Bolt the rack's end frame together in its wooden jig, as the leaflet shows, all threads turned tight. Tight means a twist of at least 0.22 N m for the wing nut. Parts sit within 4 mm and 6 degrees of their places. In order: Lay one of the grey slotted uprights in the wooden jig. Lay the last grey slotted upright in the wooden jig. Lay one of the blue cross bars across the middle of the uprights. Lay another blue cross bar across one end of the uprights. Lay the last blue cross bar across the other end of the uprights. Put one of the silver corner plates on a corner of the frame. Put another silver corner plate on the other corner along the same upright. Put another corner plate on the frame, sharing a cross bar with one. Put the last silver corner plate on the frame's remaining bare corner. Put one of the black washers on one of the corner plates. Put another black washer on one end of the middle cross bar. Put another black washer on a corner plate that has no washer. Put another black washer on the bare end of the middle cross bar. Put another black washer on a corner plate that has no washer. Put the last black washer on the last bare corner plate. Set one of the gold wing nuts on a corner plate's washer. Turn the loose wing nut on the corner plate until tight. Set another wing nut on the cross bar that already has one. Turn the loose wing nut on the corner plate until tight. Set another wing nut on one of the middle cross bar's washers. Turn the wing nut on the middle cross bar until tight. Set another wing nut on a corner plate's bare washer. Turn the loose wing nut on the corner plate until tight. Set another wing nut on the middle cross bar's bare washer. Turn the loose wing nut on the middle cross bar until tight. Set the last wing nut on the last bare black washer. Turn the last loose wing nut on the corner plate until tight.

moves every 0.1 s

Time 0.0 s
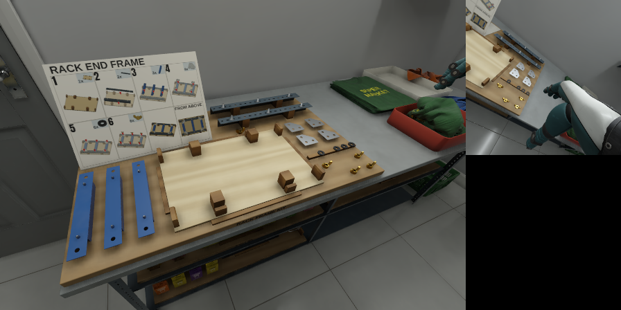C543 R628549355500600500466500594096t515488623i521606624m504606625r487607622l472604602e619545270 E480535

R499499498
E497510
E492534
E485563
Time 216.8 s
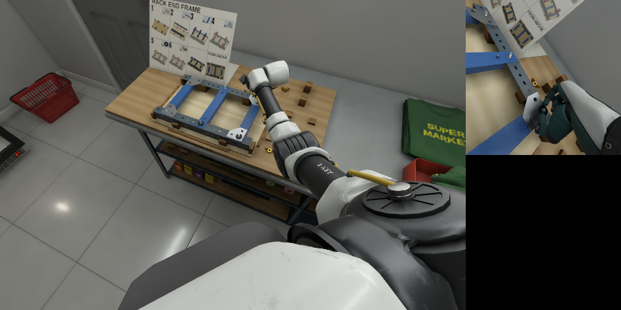C558 R528658420500600500490500600008t517530606i518562608m506545564r490542557l478542552e537606316 E474557

R500500499
hold
hold
Rt500501500i500497499
Rt500499500i500499500
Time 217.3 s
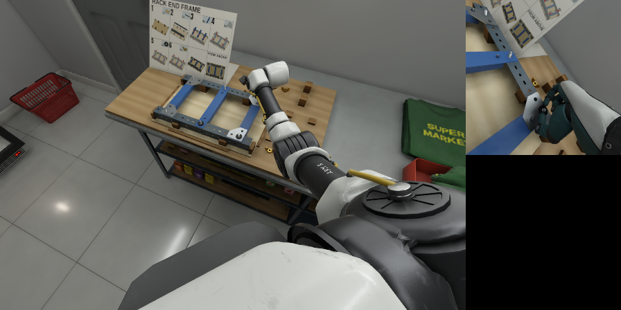C558 R528659420500600500490500600008t517530606i518562608m506545564r490542557l478542552e537606316 E474557

Rt500498500i500502500
Rt500495500i500505500
Ri499506500m500500501
Rm500499505r500500502l500499503
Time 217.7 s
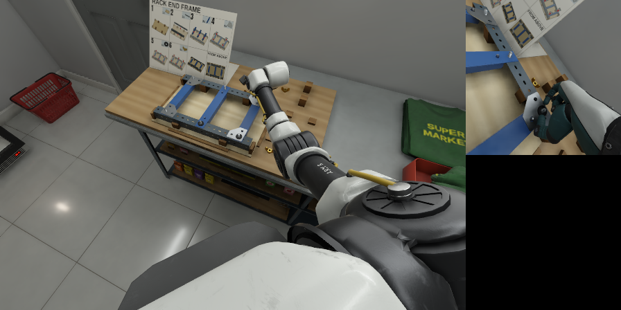C558 R528659420500600500490500600015t517526606i518567608m506545564r490542557l478542552e537606316 E474557

Ri499502499m500499507r501497504
Rm500499507r500498506l501498505
Rr500500504l501499504
Rm500500503r500501503l501499503
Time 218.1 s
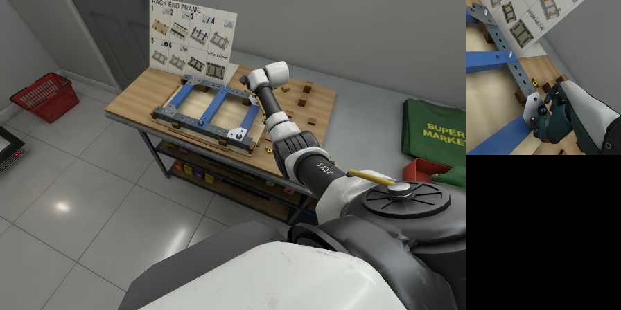C558 R528659420500600500490500600016t517525606i517569608m506543572r490540562l479540557e537606316 E474557

Rr500500502l500500502
Rr500500502
Rl500500501
R499496498r500500501
R500488498
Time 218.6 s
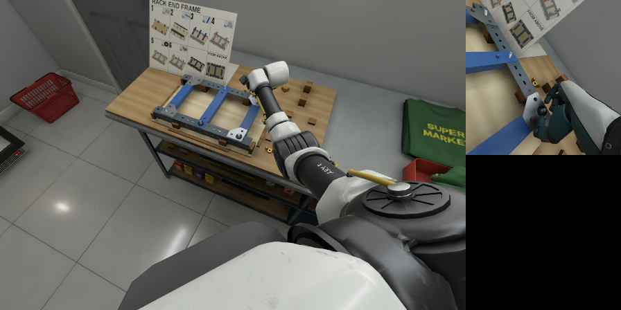C558 R528658420500600500490500600016t517525606i517569608m506543574r490541566l479539560e537606316 E474557

R502479497500501500500
R508477489500505500500
R516482477500510500500
R528490462500517500500
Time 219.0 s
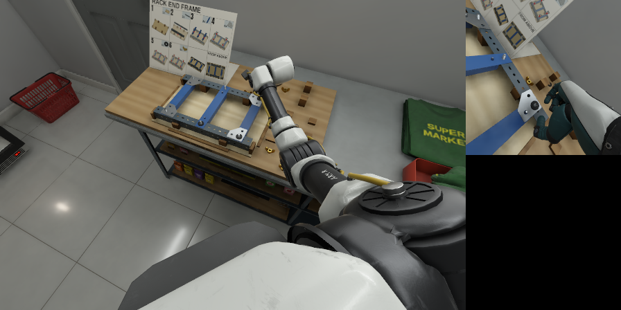C558 R532651415500600500499500600016t517525606i517569608m506544574r490541566l479539560e541610312 E474557

R537495452500522500500
R542498444499526500500
R542498444499526500500
R542498444499526500500
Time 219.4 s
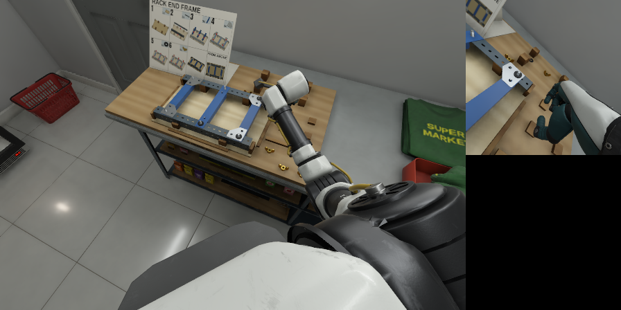C558 R546650397500600500528500596016t517525606i517569608m506544574r490541566l479539560e557619296 E474557

R543499444500527500500
R542499445500527500500
R542501445499526500500
R542511445499526500500
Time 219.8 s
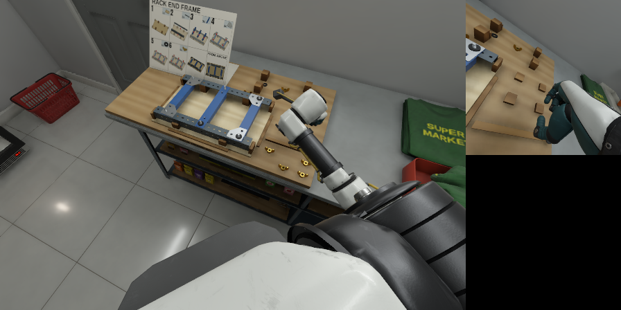C558 R564651373499600501563500578016t517525606i517569608m506544574r490541566l479539560e577618281 E474557

R539522448499525500500
R532527458499520499500
R522525470499514499500
R511516484499508500500
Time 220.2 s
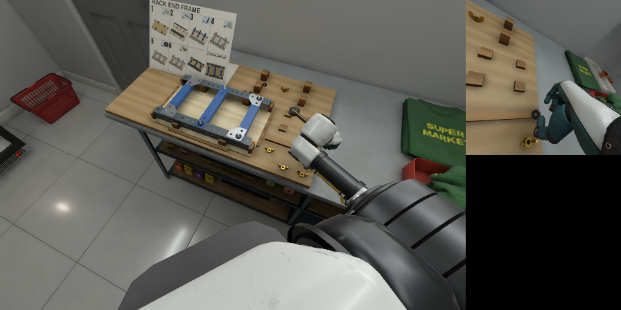C558 R576661358500600501580500560016t517525606i517569608m506544574r490541566l479539560e589613270 E474557

hold
hold
R499499501
hold
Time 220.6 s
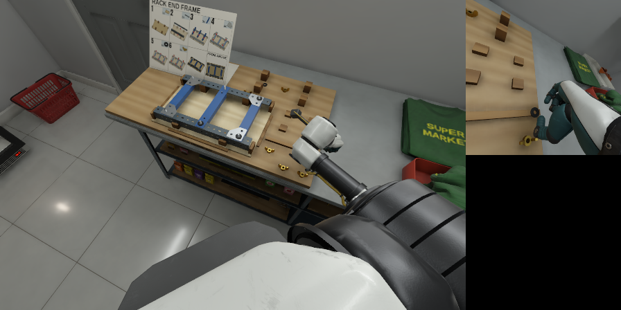C558 R576662358500600500581500559016t517525606i517569608m506544574r490541566l479539560e590613269 E474557

R499505500
R499515501
R500521501
R500519501
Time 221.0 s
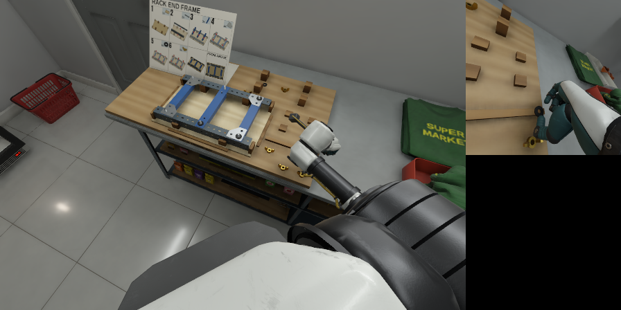C558 R577668358500600500581501559016t517525606i517569608m506544574r490541566l479539560e586616268 E474557

R499512500
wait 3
R499499500
hold
R499499501
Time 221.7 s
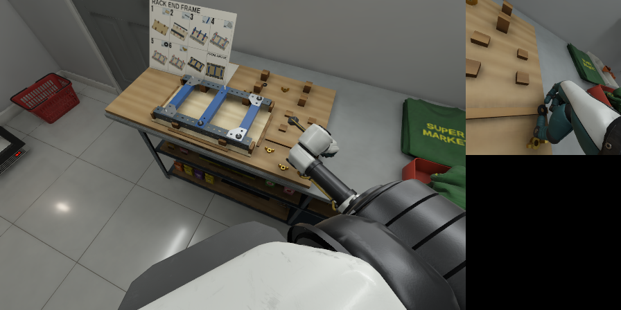C558 R577671358500600500581500559016t517525606i517569608m506544574r490541566l479539560e584617267 E474557

R499499501
hold
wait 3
R498499500
R498499501
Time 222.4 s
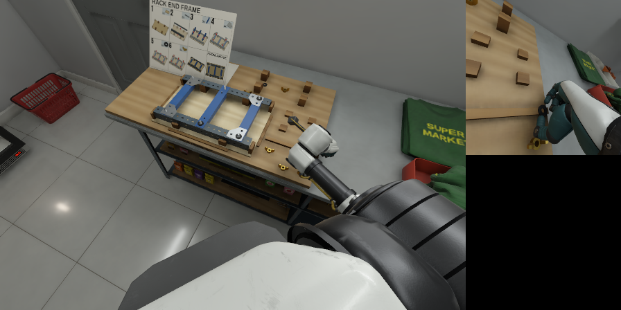C558 R576671358500600500581500559016t517525606i517569608m506544574r490541566l479539560e584618267 E474557

hold
R499499501
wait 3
Rt501505500i501495500
hold
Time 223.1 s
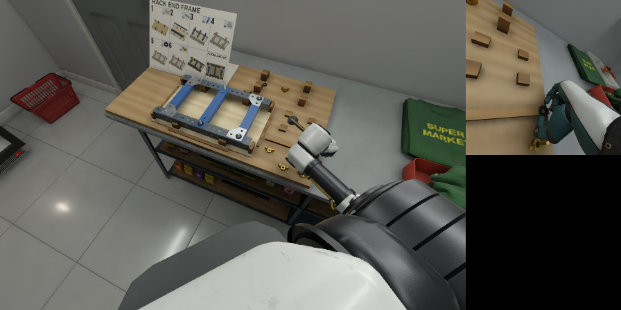C558 R576671359500600500581500559016t517525606i517569608m506544574r490541566l479539560e583618267 E474557

Rt500504500i500495500
Rt500502500i500495500
hold
Rt499498499i500499499
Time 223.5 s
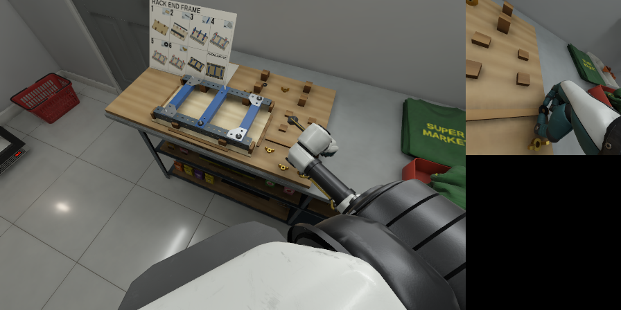C558 R576671359500600500581500559009t518529607i518563608m506543574r490541566l479539560e584618267 E474557

Rt500501498i501497498m500500497r500500498l500500498
Rr500500497l501500497
Rt501504499i501497499m500500497r500500497
Rm500500497r500500497l501501497
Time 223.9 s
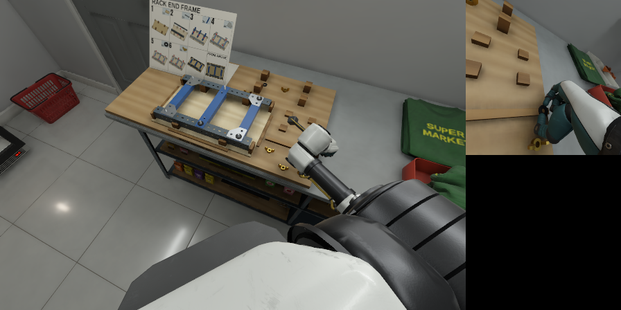C558 R576671359500600500581500559009t518529606i518563607m507544571r490540563l479539557e583618267 E474557

Ri500496499m500500497r500500497
Rm500500497r500500497l500500498
Rm500500497r500500497l500500498
R499499500
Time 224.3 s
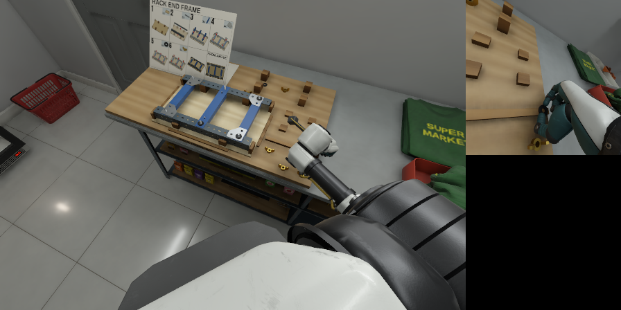C558 R576671359500600500581500559008t518530606i518563608m507544567r490540559l479540554e584618267 E474557

R499496500t499502499i501495498m500501498r500501498l500501498
R499491500
R499488500
R499485501
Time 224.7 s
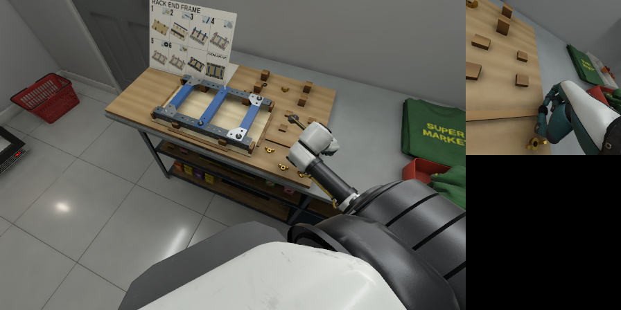C558 R576668359500600500581500559009t518530607i518563608m507545565r490541558l479541552e585617268 E474557

R498479502500501500500
R496471503500504500500
R494463505500507499500
R493461507500509499500
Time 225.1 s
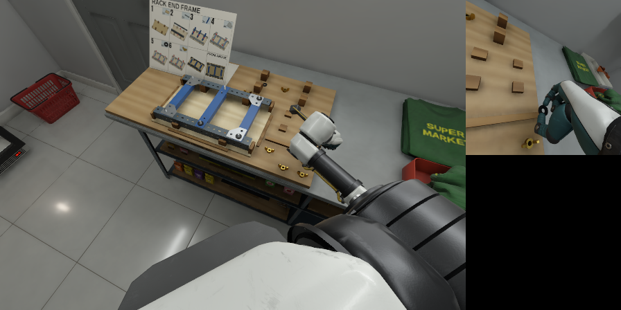C558 R575658360500600500584500555009t518530607i518563608m507545565r490541558l479541552e588614272 E474557

R494472505
hold
R499497500
hold
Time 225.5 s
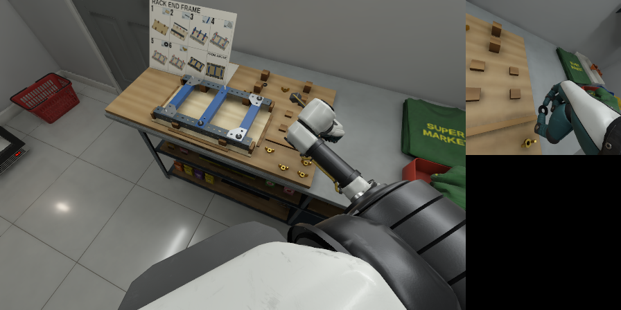C558 R574651361500600500587500550009t518530607i518563608m507545565r490541558l479541552e587613275 E474557

hold
B502500501
B507499506
B515498512
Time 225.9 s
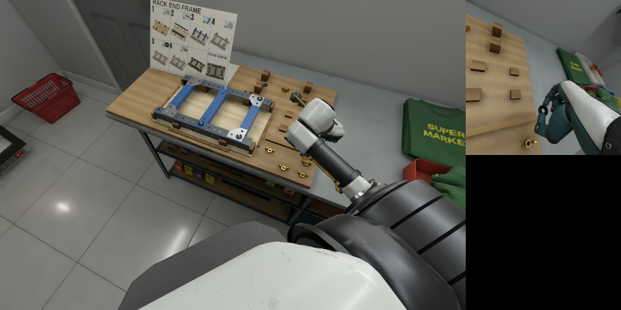C557 R574651361500600500586500550009t518530607i518563608m507545565r490541558l479541552e587613276 E474557

B523498518
B531498524
B538497530
B543496534
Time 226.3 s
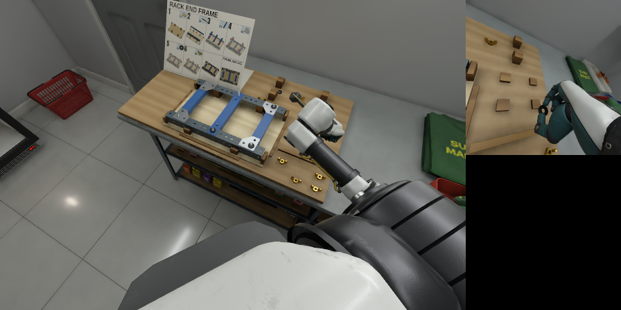C557 R574651362500600500586500550009t518530607i518563608m507545565r490541558l479541552e585614280 E474557

R498499500 B548496538
B550496540
B551496541
B553496542
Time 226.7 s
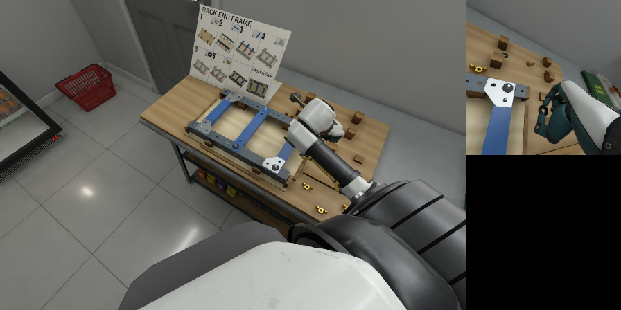C558 R574651361500600500586500550009t518530607i518563608m507545565r490541558l479541552e587613275 E474557

B551497540
B548497538
B545497536
B539497531
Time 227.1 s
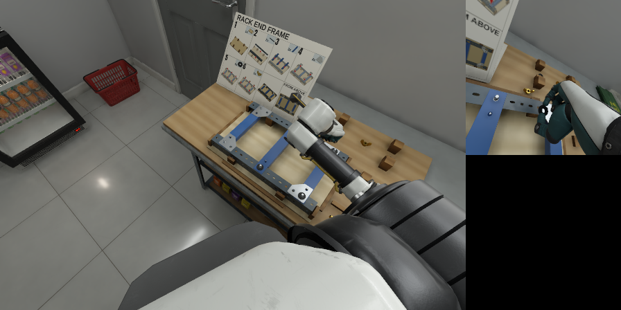C558 R574652361500600500586500550009t518530607i518563608m507545565r490541558l479541552e587613274 E474557

B533497526
B526497521
B518498515
B510499508
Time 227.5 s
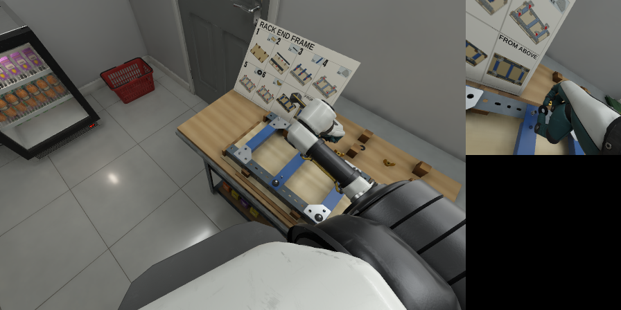C558 R575652360500600500586500550009t518530607i518563608m507545565r490541558l479541552e588613274 E474557

hold
hold
hold
hold
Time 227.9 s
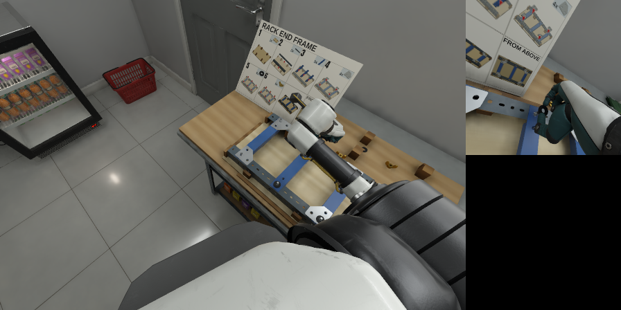C558 R574651361500600500586500550009t518530607i518563608m507545565r490541558l479541552e587613276 E474557

hold
R497500501
R496502500
R497506499
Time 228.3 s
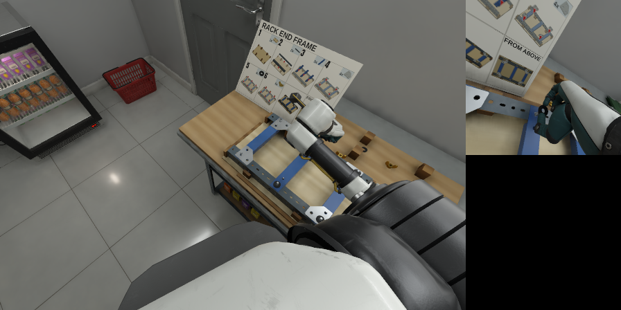C558 R574652361500600500586500550009t518530607i518563608m507545565r490541558l479541552e586614275 E474557

R498508499
R499506500
hold
hold
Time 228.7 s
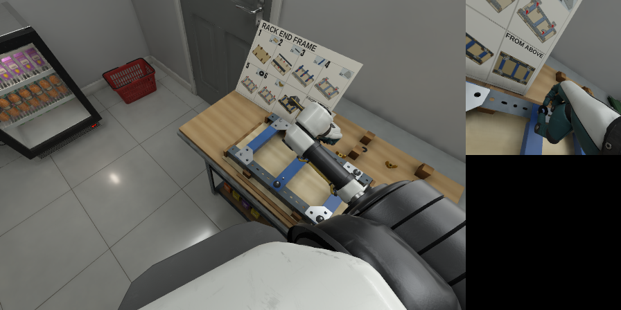C558 R574655361500600500586500550009t518530607i518563608m507545565r490541558l479541552e584616274 E474557

hold
R498500499500501500500
R498501499
R499502500
R500501500
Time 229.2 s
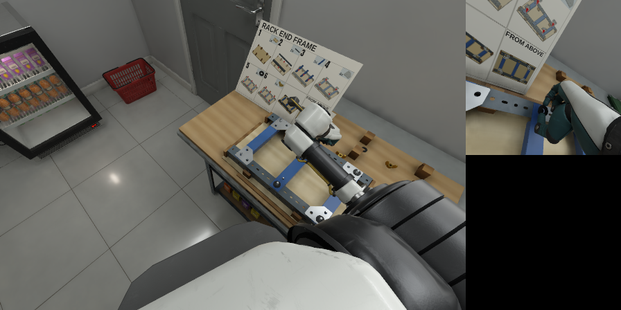C558 R574656361500600500587500549009t518530607i518563608m507545565r490541558l479541552e584616274 E474557

R501501500
hold
R500500500
R499500500
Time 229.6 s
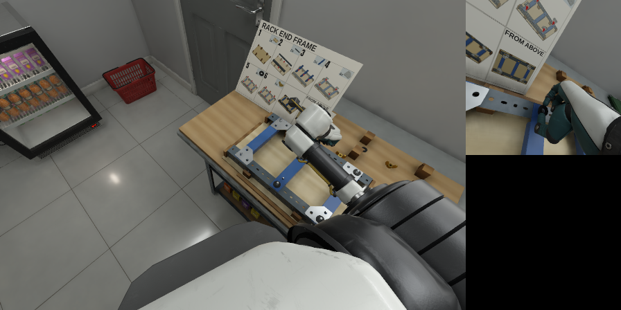C558 R574656361500600500587500549009t518530607i518563608m507545565r490541558l479541552e584616274 E474557

hold
hold
R498499500
hold
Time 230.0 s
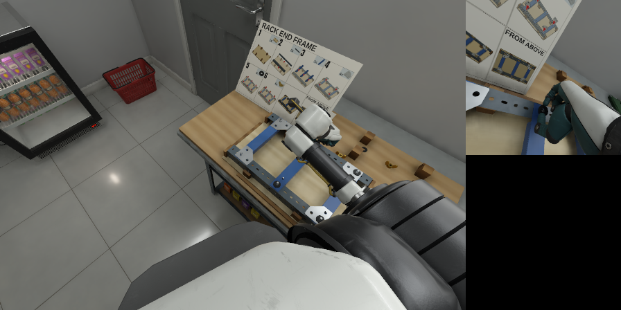C558 R574657361500600500587500550009t518530607i518563608m507545565r490541558l479541552e584616274 E474557

R499499499
hold
hold
R498500500
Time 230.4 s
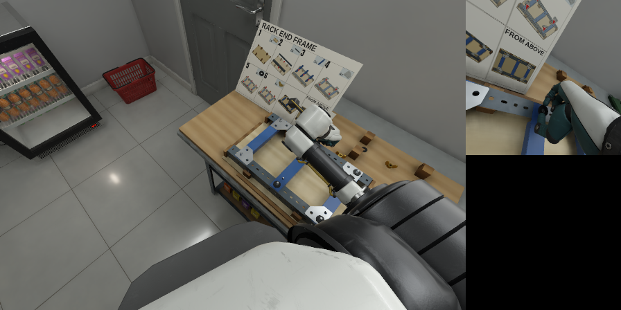C558 R574657361500600500587500550009t518530607i518563608m507545565r490541558l479541552e584616274 E474557

R498501500
R499503500
R499503500
R499503499
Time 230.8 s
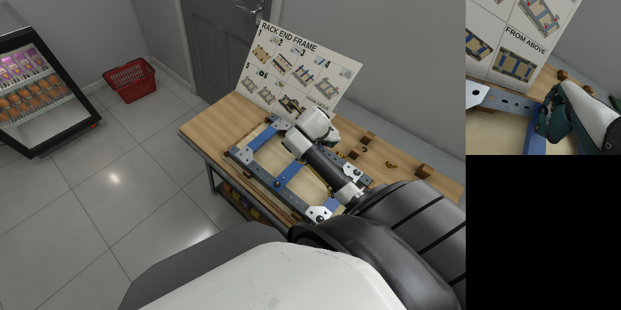C558 R574658361500600500587500549009t518530607i518563608m507545565r490541558l479541552e583617273 E474557

R498502499
R499502499
hold
R499499500
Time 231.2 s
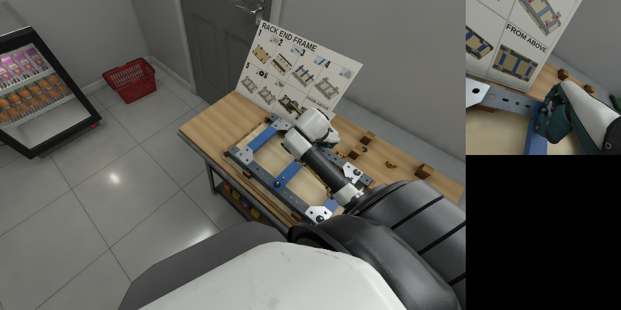C558 R574659361500600500587500549009t518530607i518563608m507545565r490541558l479541552e582617273 E474557

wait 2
Rt500501500i500497499
Rt499500500i500499500
Rt500498500i500502500
Rt500495500i500505500
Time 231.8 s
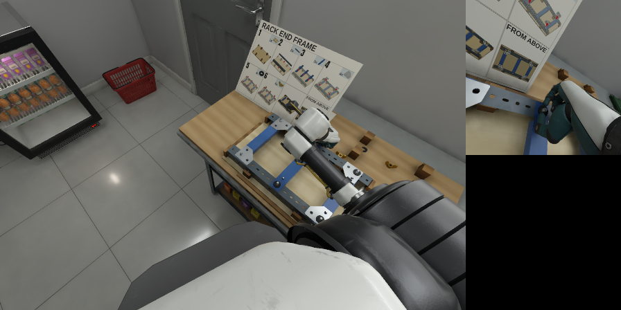C558 R574659361500600500587500549009t517529607i518563608m507545565r490541558l479541552e582617273 E474557

Ri499506500m500500501r500500501l500500501
Rm500499505r500499504l500499504
Rm500500506l500499503
Rm500500506l500500503
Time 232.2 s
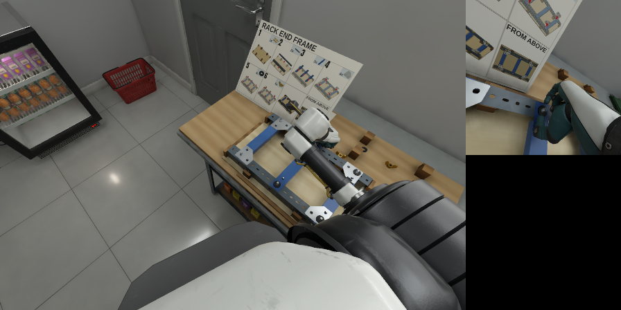C558 R574659361500600500587500549016t518525607i517569608m507544570r491540561l478540555e582617273 E474557

Rt499500499m500500504r500500502l500500503
Rl500500502
Rr500500502l500500502
Rm500500501r500500502
hold
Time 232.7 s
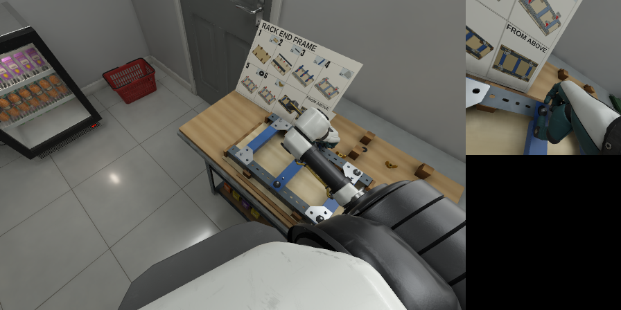C558 R574659361500600500587500549016t517525606i517569608m507544574r491540564l478540559e582617273 E474557

R499497500r500500502l501499501
R499488500
R499479500
R500477499
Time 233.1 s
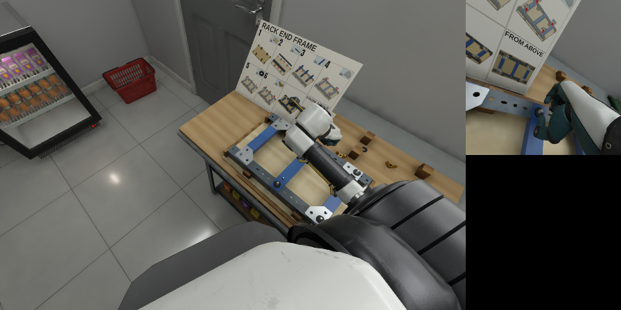C558 R574654361500600500587500550016t517525606i517569608m507544574r491540566l479539559e584616274 E474557

R503481499500502500500
R514489500499508500500
R526495500499516500500
R539498501500523500500
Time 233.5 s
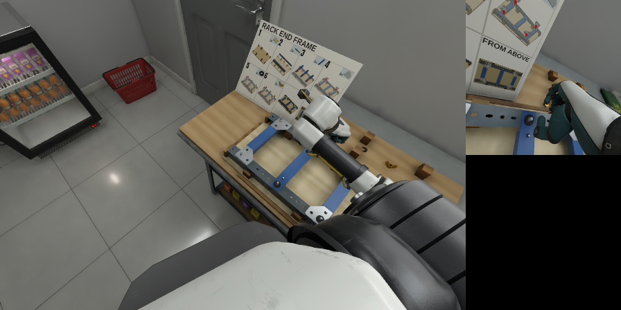C558 R581651361500600500593500537016t517525606i517569608m507544574r491540566l479539559e591610277 E474557

R545499501500526500500
R548498501500528500500
R548498501500529500500
R547497502500529500500
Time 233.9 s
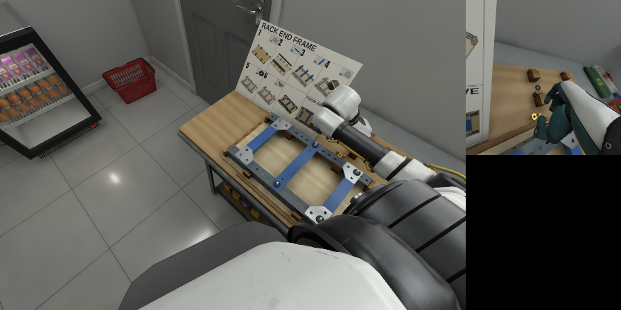C558 R598651361500600500600500504016t517525606i517569608m507544574r491540566l479539559e599598283 E474557

R548498503500529500500
R548499504500529499500
R546503504500528499500
R539515504500524500500
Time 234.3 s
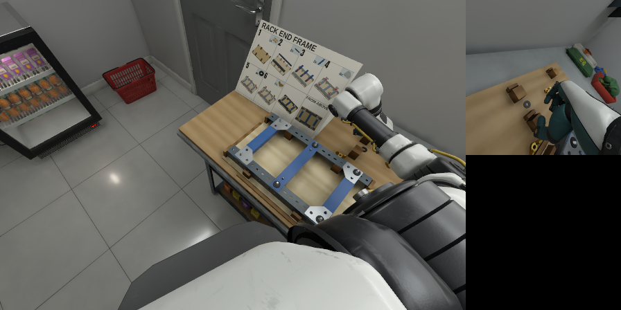C558 R619652363499600500592501461016t517525606i517569608m507544574r491540566l479539559e598595290 E474557

R530528503500518500500
R515533501499510499500
R504529499
R498516499
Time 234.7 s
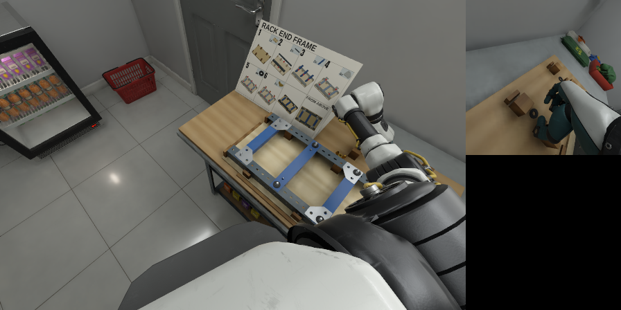C558 R625664363499600499586500449016t517525606i517569608m507544574r491540566l479539559e586602297 E474557

R498505499
hold
hold
R500499500
